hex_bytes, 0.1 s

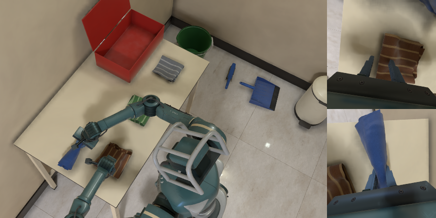R -292 1681 686, -39 92 5, -81 -37 45, 20. L -161 1716 566, -9 97 21, 49 -14 86, 43. Base. Camera 1758, 6 88 47, 100 -7 0

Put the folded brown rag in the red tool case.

8068227B8800800800E678008008008008008009CD800800800
